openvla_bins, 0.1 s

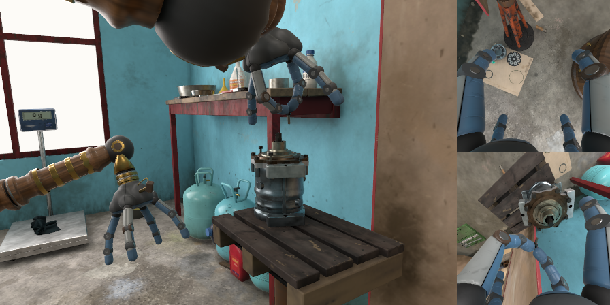R 133 -91 652, 33 93 15, 74 -35 57, 3, tips 0 -11 164, 122 0 174, 0 11 164, -122 0 174. L -225 256 806, 32 94 -14, -4 -13 -99, 195, tips 0 110 179, 110 0 179, 0 -110 179, -110 0 179. Camera 820, -3 -99 -15

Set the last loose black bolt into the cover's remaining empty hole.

133 128 141 118 115 128 0 128 128 128 128 128 128 128 128 128 128 128 128 128 128 128 128 128 128 255 128 128 128 128 128 128 128 128 128 128 128 128
